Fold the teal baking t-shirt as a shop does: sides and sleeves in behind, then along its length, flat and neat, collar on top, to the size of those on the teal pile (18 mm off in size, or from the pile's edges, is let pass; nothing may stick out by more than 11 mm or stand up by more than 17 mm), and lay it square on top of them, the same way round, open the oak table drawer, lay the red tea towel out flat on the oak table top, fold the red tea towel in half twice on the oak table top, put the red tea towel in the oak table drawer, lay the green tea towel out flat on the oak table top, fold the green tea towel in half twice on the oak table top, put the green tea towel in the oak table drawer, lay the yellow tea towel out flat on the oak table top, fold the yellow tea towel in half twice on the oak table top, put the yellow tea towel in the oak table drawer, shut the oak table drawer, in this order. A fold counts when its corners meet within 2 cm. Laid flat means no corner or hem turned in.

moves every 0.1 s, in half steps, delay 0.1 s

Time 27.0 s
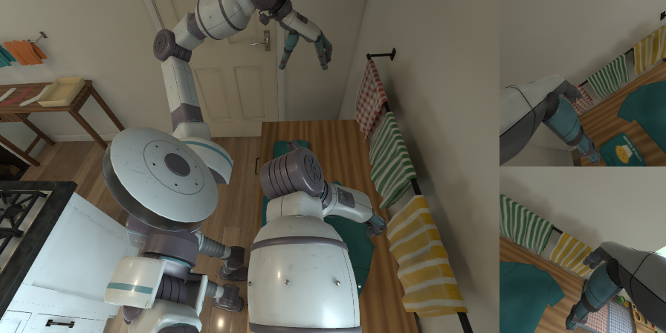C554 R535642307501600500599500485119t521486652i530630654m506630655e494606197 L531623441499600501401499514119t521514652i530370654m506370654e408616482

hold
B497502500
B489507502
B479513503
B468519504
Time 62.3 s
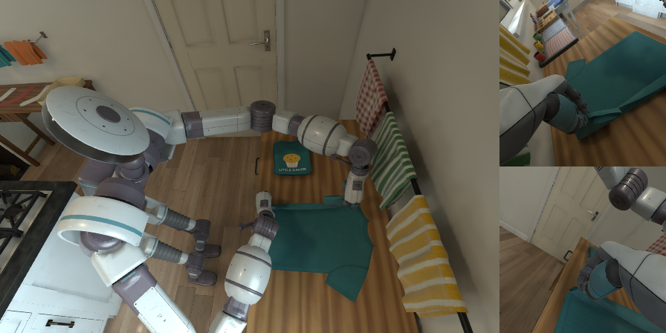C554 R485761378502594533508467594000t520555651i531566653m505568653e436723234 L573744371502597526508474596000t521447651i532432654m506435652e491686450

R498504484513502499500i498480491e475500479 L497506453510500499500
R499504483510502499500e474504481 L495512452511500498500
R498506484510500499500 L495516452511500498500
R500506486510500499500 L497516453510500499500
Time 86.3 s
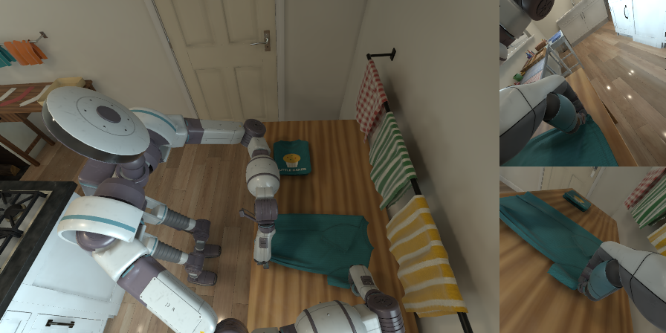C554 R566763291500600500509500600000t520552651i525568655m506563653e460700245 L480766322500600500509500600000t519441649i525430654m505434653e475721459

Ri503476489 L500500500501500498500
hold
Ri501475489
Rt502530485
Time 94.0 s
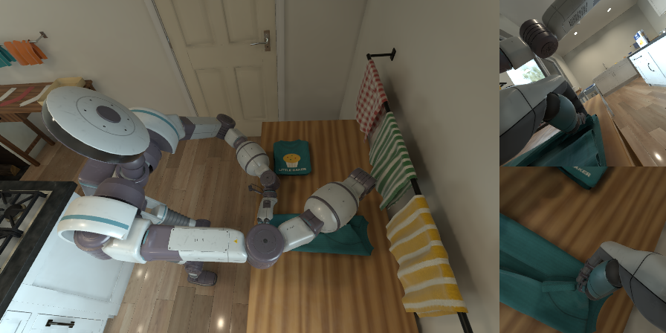C554 R572763358494578437507563577000t523553651i530568655m506562653e486687313 L482769346493574433507567574000t519441649i525430654m505434653e430741494

R501524517493500500500 L501510506493500500500
R501516510494498501500 L501508503496500500500
R501508503496498500500
hold
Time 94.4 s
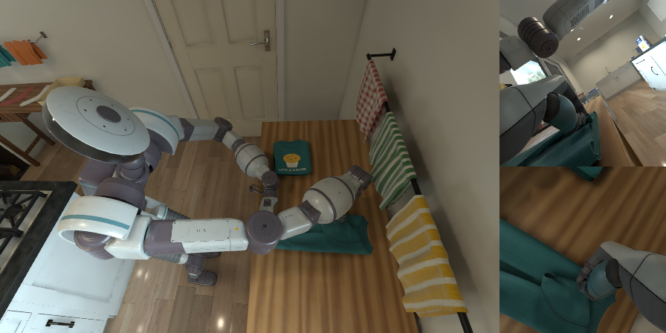C554 R572767360494574433506567574000t523554651i530568655m506562653e485688320 L482770347493571430507571570000t519441649i525430654m505434653e427743494

hold
hold
hold
hold
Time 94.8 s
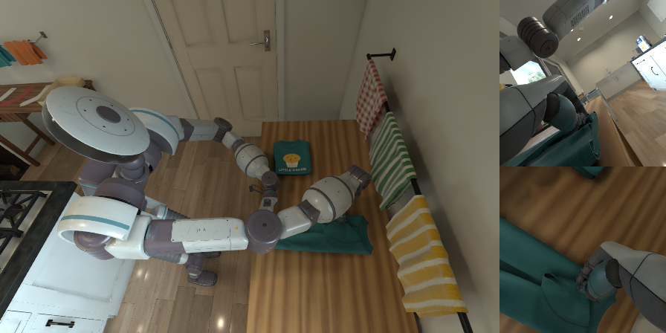C554 R572768360494574433506568574000t523554651i530568655m506562653e485688320 L482771347493571429507571570000t519441649i525430654m505434653e427743494

hold
R500498500502500501500 L500500500502500501500
R501496498510502499500t503526488i498478490m501494496 L498496499509500501500t506482492i503521491m501507497
R500492496517502499500t501513495i499487495m500499499 L498492496517498499500t504495498i503513495m501502499
R500492493520500499500t500496501i501500499m500508501 L499490494523498498500t503512503i504500499m500493501
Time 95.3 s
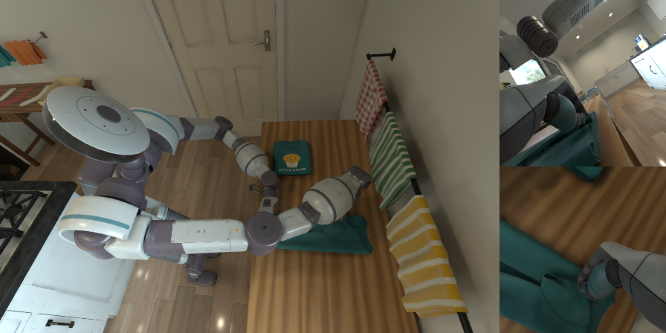C554 R572767361494577436507564576000t522553651i527569655m506562653e485688318 L482770348493574433507568573000t519441649i526430654m505435653e428742494

R500492493521500497500t500494502m500506502e499500442 L499490494523500498500t502513504i503500500m500495501e551446514
R499494494523502498500t498490502i501503499m500509502e497502441 L500490496523500498500t502516505i502495501m500491502
R500494496523502498500i501501500m500504501 L500490496523500498500t500509502i501496501m500496501
R499498494523500498500t500494500i500505500m500505500 L499494497524500499500t500507500i500494500m500494500
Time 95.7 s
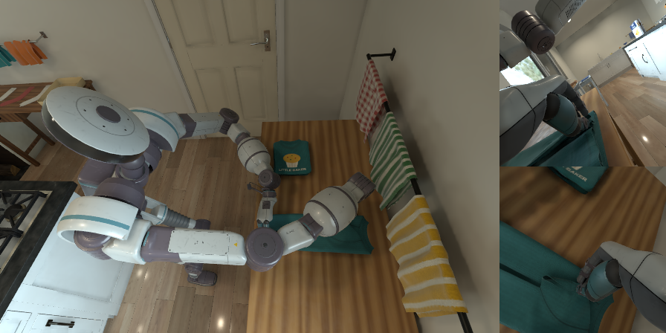C554 R572766360496587451508549586006t521544654i530571654m506572655e485689303 L482769347495585448507552585010t521457653i530427655m506426655e441729497

R500496493524500499500t500499500i500501501m500501500 L499494494525500497500t500501500i500499500m501500500
R500496493527500498500t500497500i499504500m500503500 L500494493527500498500t500503500i500497500m500497500
R500496493525500497500t500499500i500501500m500501500 L500494493527500498500
R498498492525500497500t500496500i500505500m500504500 L502494494528500497500t500506500i500494500m500495500
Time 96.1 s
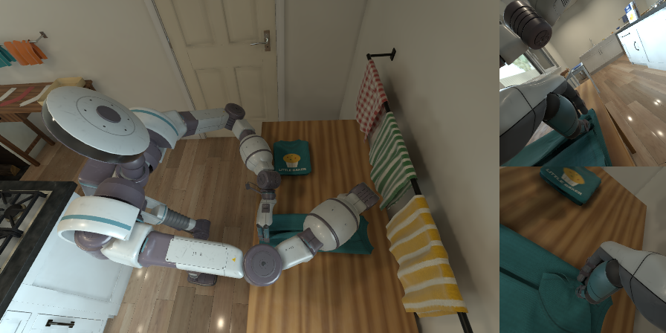C554 R572765359497594467509533594012t521541654i530574655m506574655e482693292 L482768346496594465508535593016t521460653i530424655m506423654e451721494

R499500494525500497500t501500500i500501500m500501500 L502496494528500497500t500501500i500499500m500499500
R499500494524500499500t500497500i500504500m500504500 L502496494527500498500t500504500i500496500m500497500
R499500494526500500500t500499500i500501500m500501500 L502496494527500498500t500501500i500499500e545476467
R499498494525500497500t500496500i500504500m500504500 L500498496525500497500t500505500i500495500m500495500
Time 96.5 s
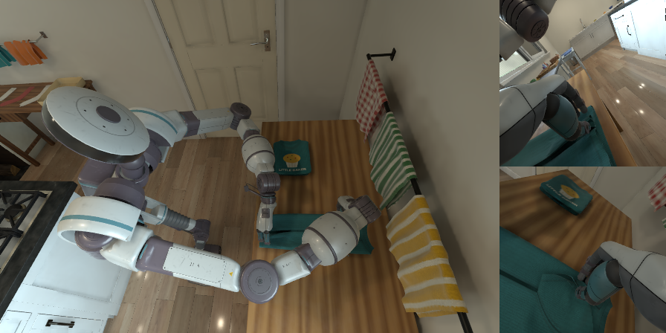C554 R572765359499599483509517598017t521539654i530577655m506577655e480698286 L482768346498598482508518598023t521463653i530421655m506421654e458718490

R499502494524502496500t500493500i500506500m500506500 L500498496525500497500t500506500i500494500m500494500
R498502496523502498500t500491500i500508500m500508500e484522473 L500500496525500497500
R499504497523500498500m500506500 L502500497523500498500m500497500
R499502497523500498500 L501502498523500498500
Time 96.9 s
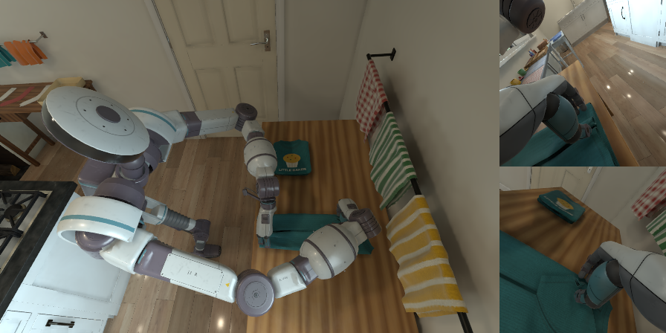C554 R572765359500600501510499600032t521532654i530584655m506584655e476703280 L482768346500600501508499600034t521469653i530415655m506415654e466714482

R498506499522500500500 L500502500523500498500
R500504500523500498500 L502502501523502498500
R497506501523500498500 L501502503520502499500
R499506502518500497500 L501502503518500497500
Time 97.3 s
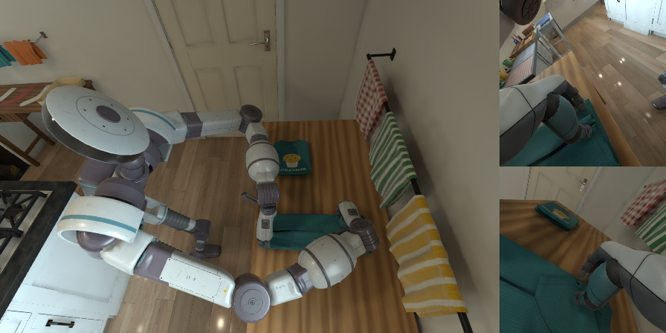C554 R572766360502598517509483598036t521530654i530586655m506586655e473709277 L483768347501598517509483598035t521470653i530414655m506414654e472711475

R500504504514500500500 L500502504516500498500
R500502512 L503500509
R501502517503500499500 L505500515
R502500523 L503502518
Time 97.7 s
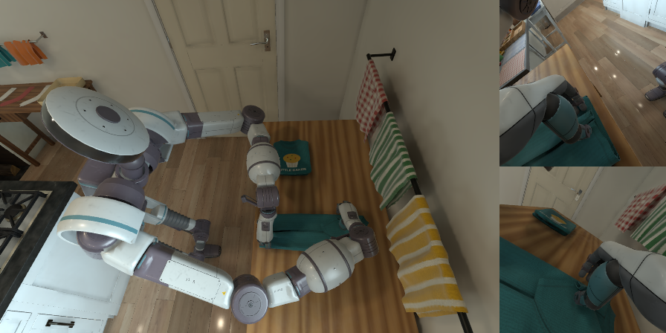C554 R572767361502597526509474596036t521530654i530586655m506586655e471714277 L483768349502597525509474596035t521470653i530414655m506414654e476709471

R502500523 L501502520
R502500523 L501500520502500501500
R501500520 L503500518
R503500518 L504500517
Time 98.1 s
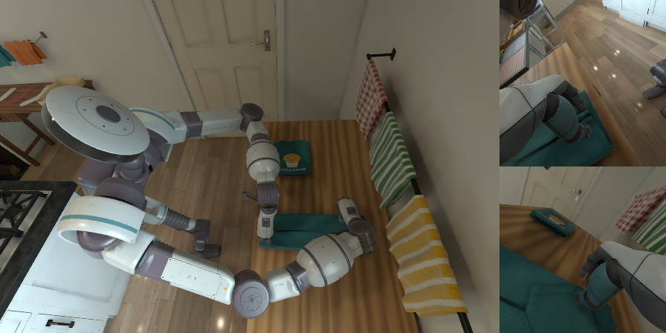C554 R572767367503596526509474596036t521530654i530586655m506586655e472714281 L484769353502597526509474596035t521470653i530414655m506414654e474708475

R502500516 L503500514
R503500514e507492507 L501500513
R503500514 L501500513
R503500514 L501500513
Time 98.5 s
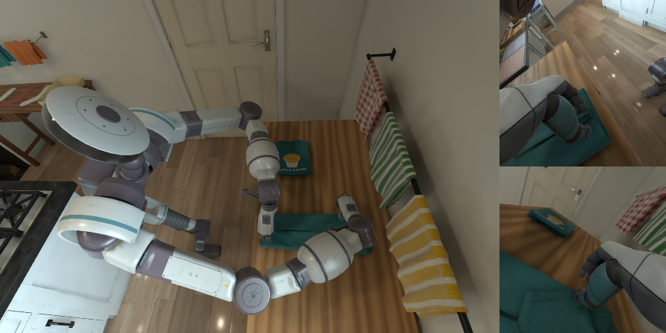C554 R573767370503597526509474596036t521530654i530586655m506586655e473713282 L484769356502597526509474596035t521470653i530414655m506414654e473708477

R503500514 L500500512
L500500507
hold
hold
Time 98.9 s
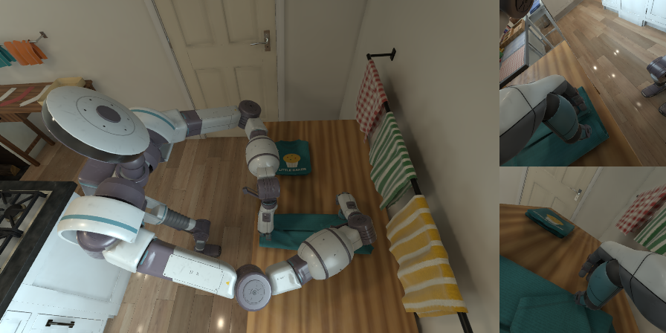C554 R573767372503597526509474596036t521530654i530586655m506586655e473713284 L484769358502597526509474596035t521470653i530414655m506414654e471707479

hold
R499496502 L500496500498500499500t500502500i500499500m500499500
R499492502497502501500 L501490503
R499486502494504501500 L501484503496500500500t500505500i500495500m500495500e498488511
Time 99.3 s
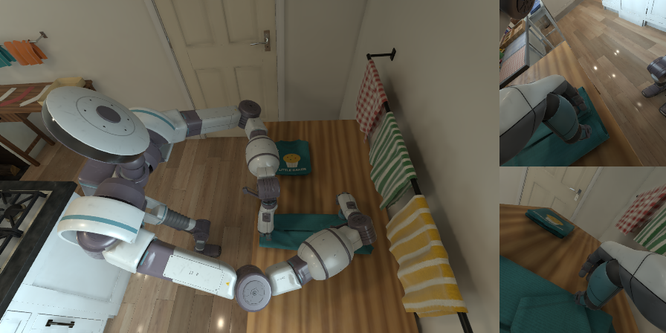C554 R573766372503597526509474596036t521530654i530586655m506586655e473713284 L484768358502597525509475596037t521470653i530414655m506413654e471707479

R499482502494506501500 L502482501494500501500t501501500i500498500m500499500
R498480499494506501500 L503482502494500501500t501504500i500496500m500496500
R497482501494506501500 L503484502493500500500t500501500i500499500m500499500
R499480502494506501500 L506486502493498500500t500505500i500496500m500495500
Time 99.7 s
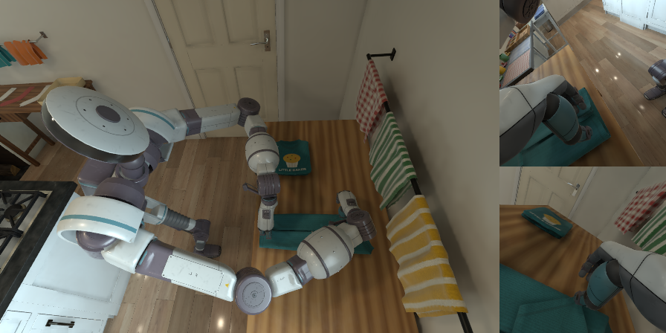C554 R573762372503598521514478597036t521530654i530586655m506586655e474710282 L485764358502598522509478597044t522474653i530410655m506410655e471705482

R496480502494506501500 L506488502494500501500t500502500i500499500m500499500
R497480498494510501500 L504494500494500501500t500504500i500496500m500496500
R496482495493516503500 L506498499493500500500t500501500i500499500m500499500
R495480490493522503500 L508500498493500500500t500504500i500496500m500496500
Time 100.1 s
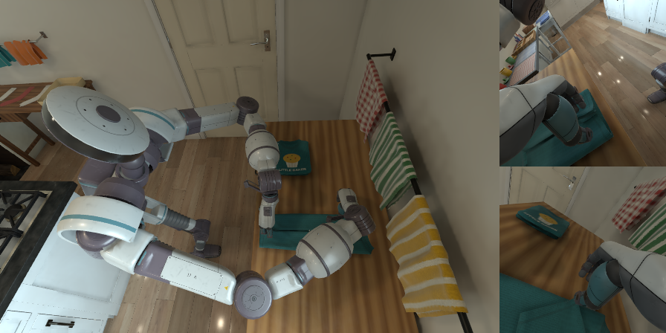C554 R572758371503599517520483596036t521530654i530586655m506586655e474708279 L486762358501599517509483598051t521477653i530407655m506406655e469705484

R491478480495526504500 L512498496493500500500t500501500i500499500m500499500
R489480469495526504500e486478444 L515500495493500500500t500505500i500496500m500496500
R488478464493526503500 L518500495493500500500t500501500i500499500m500499500
R487476458493526503500 L519500493494500501500t500504500i500496500m500496500
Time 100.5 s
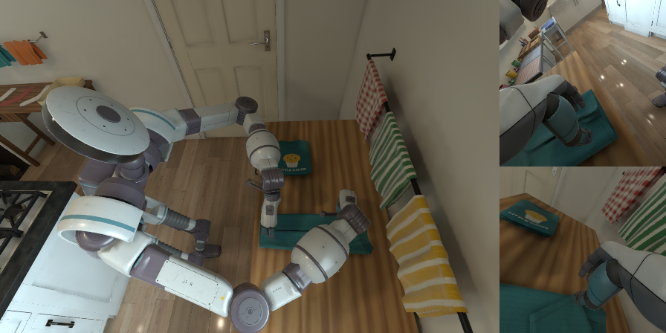C554 R570754366503599511539488591036t521530654i530586655m506586655e472704269 L489762357501599511509489599057t521480653i530404655m506403655e468706485

R485478453495526504500 L516500494494500501500t500501500i500499500m500499500
R486480448495526504500 L516500494493500500500t500504500i500496500m500496500
R484482447495526504500 L516500494493500500500t500501500i500499500m500499500
R483484449493526503500 L516500494493500500500t500504500i500496500m500496500
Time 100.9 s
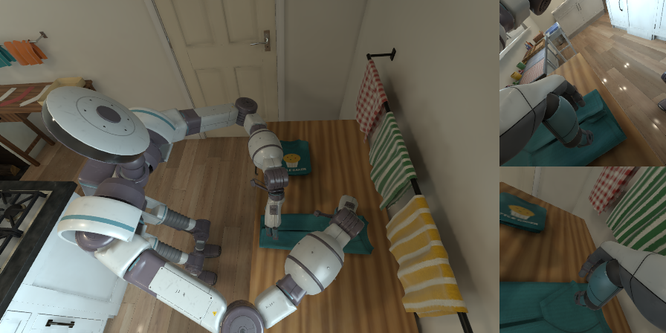C554 R567749356503600507557493582036t521530654i530586655m506586655e468699257 L493762355501600507509493599063t521483653i530401655m506400655e468707485

R486488448493528503500e482474455 L513500494493500500500t500501500i500499500m500499500
R486490451495528504500 L509500497493500500500t500505500i500496500m500496500
R487492454494526506500 L507502500493500500500t501501500i500499500m500499500
R489496457495526504500 L504502500t501504500i500496500m500496500e497496505
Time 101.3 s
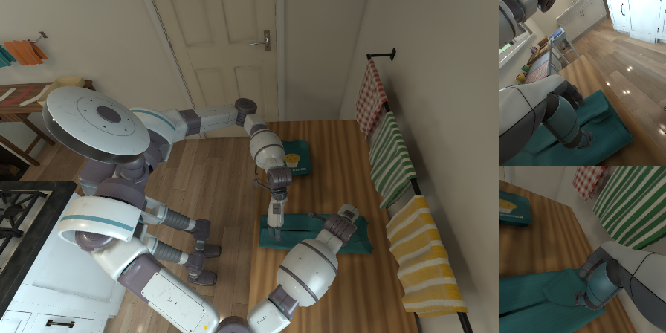C554 R564746344501600502573498569036t521530654i530586655m506586655e463694247 L495762354500600501509499600069t521486653i530398655m506397655e467708486

R492498461497528501500 L501504498t500507500i500494500m500494500
R491500463497528501500 L499506497t500510500i500490500m500491500
R490502460499530502500 L498512499t500511500i500489500m500490500
R491500463500530500500 L502514501t500510500i500491500m500491500
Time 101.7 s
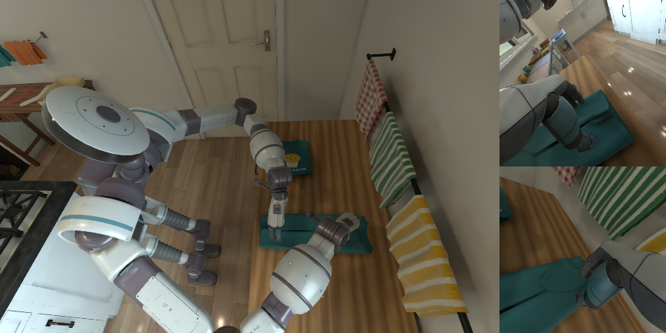C554 R562746336500600500586500552036t521530654i530586655m506586655e459693241 L495763354500600500509500600085t521494653i530389655m505389655e466708486

R491502463500528500500 L501516503t500506500
R492500469500526500500 L500516500
R494500472497522501500e490492486 L500514500
R495500478497516501500 L500512500
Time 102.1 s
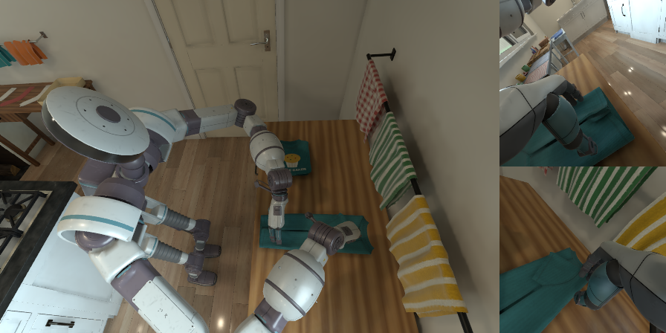C554 R560746327500600501595500531036t521530654i530586655m506586655e455693236 L495767354500600500509500600099t521502653i530382655m505382655e466710486

R497498486500512500500 L500508500
L500504500
hold
R501500498
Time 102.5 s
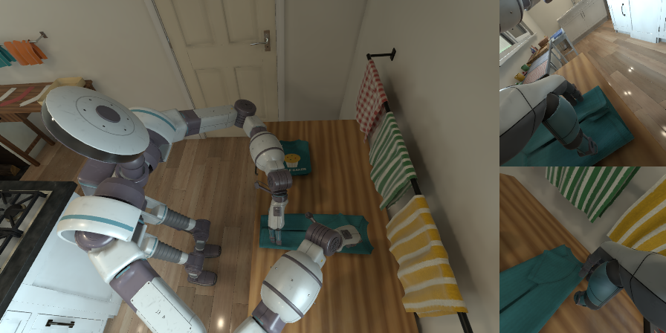C554 R559746326500600501597500526036t521530654i530586655m506586655e454693235 L495768354500600500509500600099t521502653i530382655m505382655e465710486

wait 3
L500502500
hold
L500504500
hold
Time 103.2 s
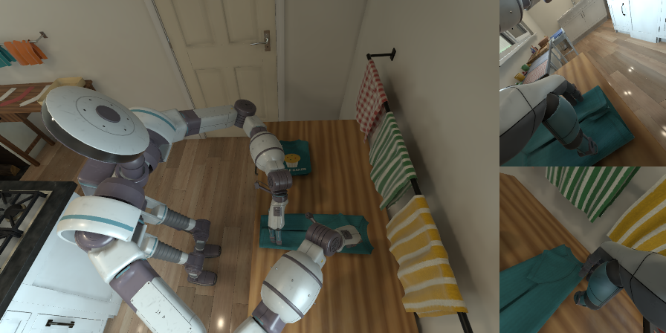C554 R559746325500600501597500526036t521530654i530586655m506586655e454693235 L495768354500600500509500600099t521502653i530382655m505382655e465711486

L500502500
L500502500
L500504500
hold
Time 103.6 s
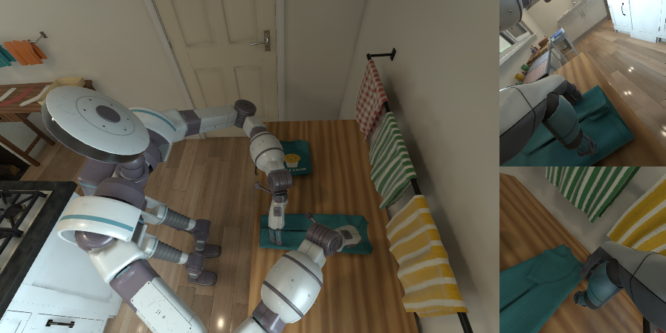C554 R559746325500600501597500526036t521530654i530586655m506586655e454693235 L495769354500600500509500600099t521502653i530382655m505382655e465711486

L500502500
L500502500
L500504500
hold
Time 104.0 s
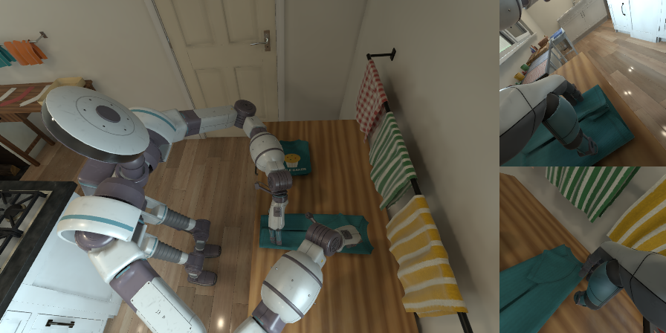C554 R559746325500600501597500526036t521530654i530586655m506586655e454693235 L495769354500600500509500600099t521502653i530382655m505382655e465711486

L500502500
L500502500
hold
L500502500
hold
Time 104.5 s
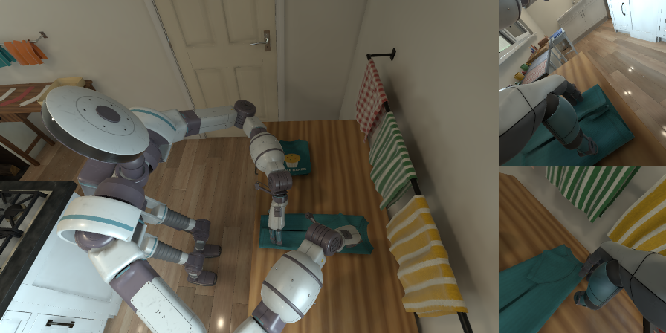C554 R559746325500600501597500526036t521530654i530586655m506586655e454693235 L496770354500600500509500600099t521502653i530382655m505382655e465711486

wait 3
L500502500
hold
L500502500
L500502500
hold
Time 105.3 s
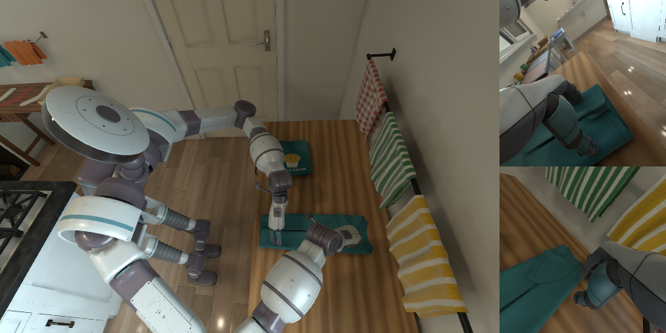C554 R559746325500600501597500526036t521530654i530586655m506586655e454693235 L496770354500600500509500600099t521502653i530382655m505382655e465712486

L500502500
L500504500
hold
L500502500
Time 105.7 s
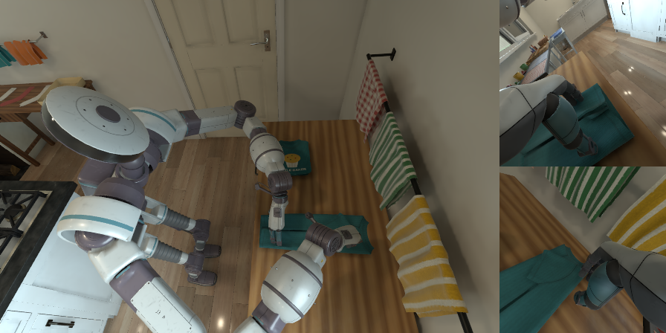C554 R559746325500600501597500526036t521530654i530586655m506586655e454693235 L496771354500600500509500600099t521502653i530382655m505382655e465712485

L500502500
hold
L500502500
hold
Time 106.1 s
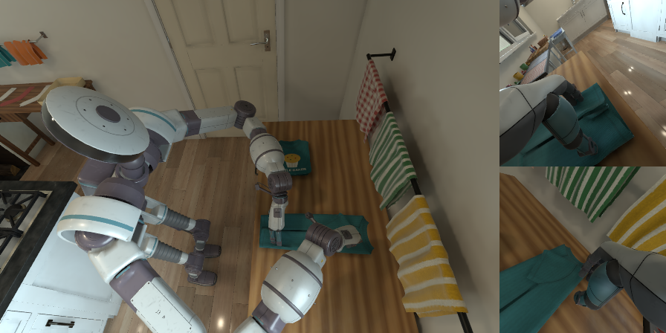C554 R559746325500600501597500526036t521530654i530586655m506586655e454693235 L495772354500600500509500600099t521502653i530382655m505382655e465712485

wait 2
Lt500502500i500497500m500497500
L500502500
hold
L500502500
L500502500t500502500i500498500m500498500
L500504500
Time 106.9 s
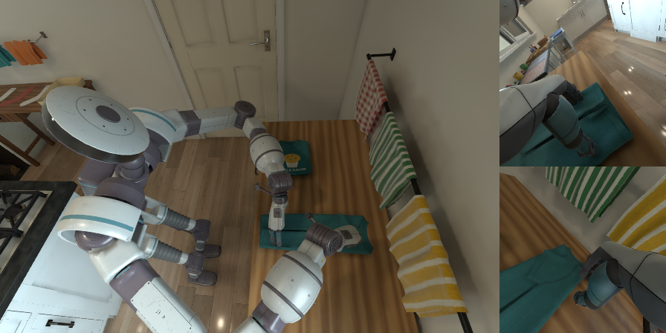C554 R559746325500600501597500526036t521530654i530586655m506586655e454693235 L495772354500600500509500600104t521504653i530379655m505380655e465712485

Lt500503500i499497500m500497500
L500504500t500503500m501497500
Lm501496500
Li500499500
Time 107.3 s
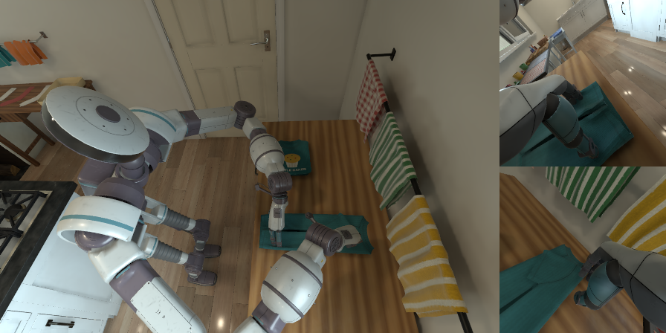C554 R559746325500600501597500526036t521530654i530586655m506586655e454693235 L495773354500600500509500600110t521507653i530376655m505377655e464713485

Lt501502500i500497500m500495500
Lt501502500
Lt501504499i500496499m500494499
Li500496499m500495499
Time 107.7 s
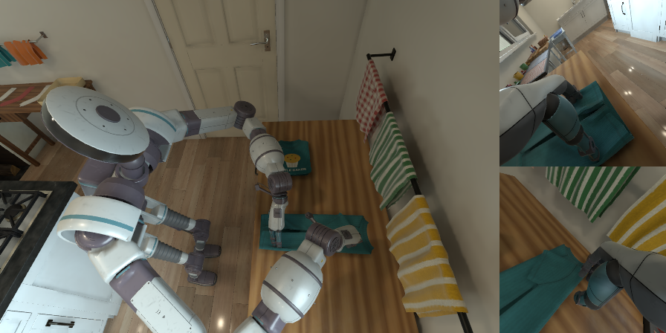C554 R559746325500600501597500526036t521530654i530586655m506586655e454693235 L495773354500600500509500600116t522510653i530373655m506373655e464713485

Lt500503499m500495500
Lt500502499i501500500m500497500
Lt500503499i500499500m500497500
L500502500t500502500
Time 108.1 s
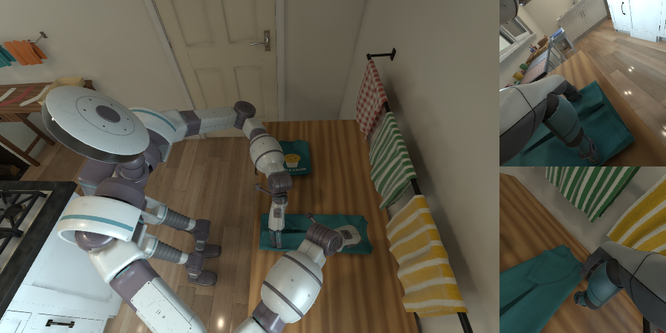C554 R559746325500600501597500526036t521530654i530586655m506586655e454693235 L495773354500600500509500600119t522513652i530372654m506369654e464713485

hold
Lt500499500
Lm500499500
hold
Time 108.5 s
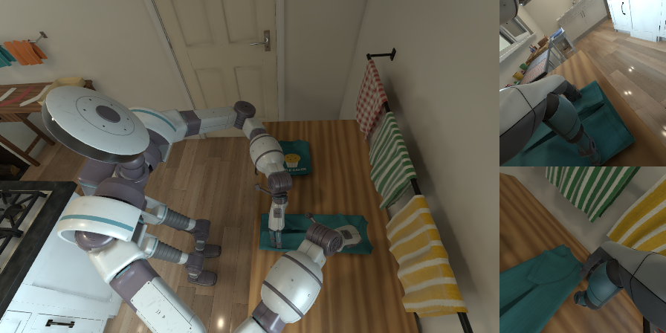C554 R559746325500600501597500526036t521530654i530586655m506586655e454693235 L495773354500600500509500600119t522515651i530370653m506368654e464713486

L500502500m500500501
hold
Lm500501500
hold
hold
Lm500501500
L500502500
hold
hold
Lm500502500
Lm500502501
hold
L500502500
Li500501500
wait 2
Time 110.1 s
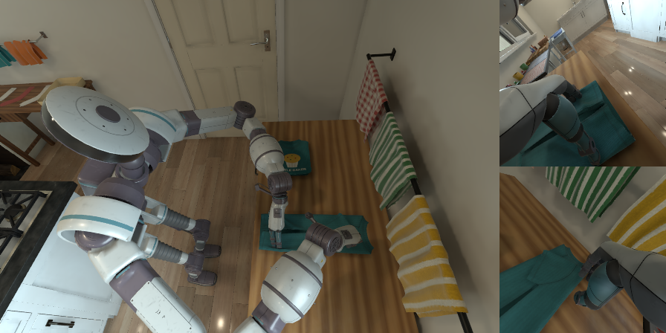C554 R559746325500600501597500526036t521530654i530586655m506586655e454693235 L495773354500600500509500600119t522514651i530370653m506369655e464713486

Li500499500
hold
hold
Lm500502500
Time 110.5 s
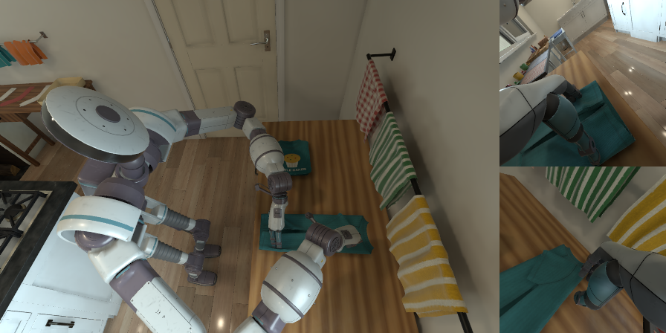C554 R559746325500600501597500526036t521530654i530586655m506586655e454693235 L495773354500600499509500600119t522514651i530370653m506369655e464713486

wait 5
Li500501500
hold
Lm501501500
hold
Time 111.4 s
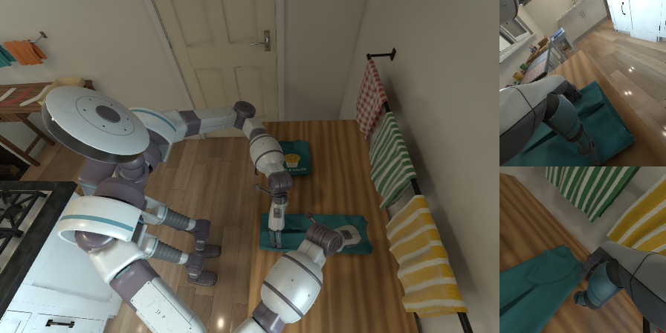C554 R559746325500600501597500526036t521530654i530586655m506586655e454693235 L495773354500600500509500600119t522514651i530371653m506370654e464713486

hold
hold
Li501500500m500500501
hold
hold
hold
hold
Li499500500
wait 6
Lm500500499
hold
hold
L500500500
hold
Lm500500501
hold
hold
hold
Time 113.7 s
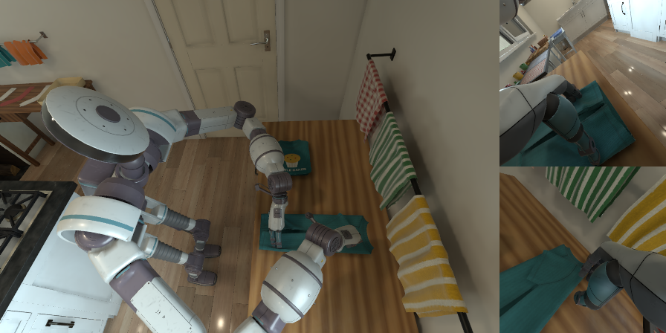C554 R559746325500600501597500526036t521530654i530586655m506586655e454693235 L495773354500600500509500600119t522514651i530370653m506370654e464713486

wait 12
Lm500501500
hold
hold
hold
hold
L497502501
L494504501
L490504501m501500500
L486502500
L483502501
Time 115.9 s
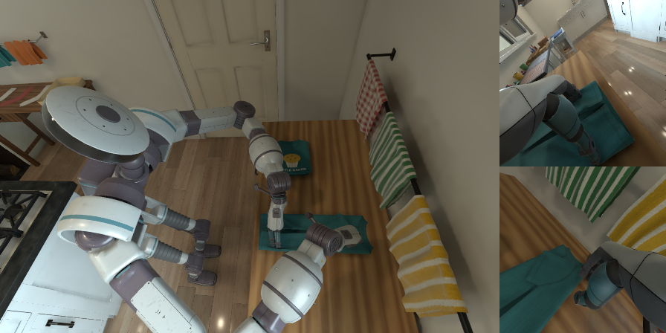C554 R559746325500600501597500526036t521530654i530586655m506586655e454693235 L494773354500600500509500600119t521514651i530370653m505370654e464713486

L484504502
L484504502
L483502501
L483504501
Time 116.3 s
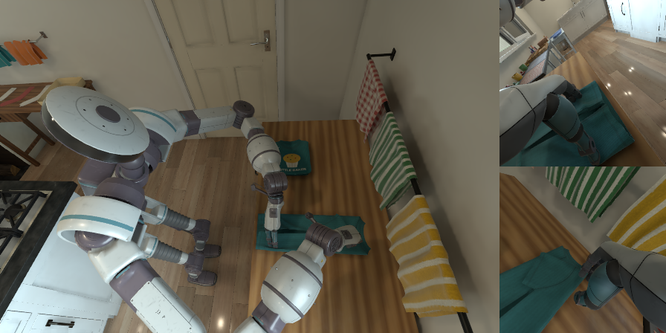C554 R559746325500600501597500526036t521530654i530586655m506586655e454693235 L491773355500600500508500600119t521514651i530370653m506369654e463713487

L486504500
L484504502
L483504501i501500500
L483504501
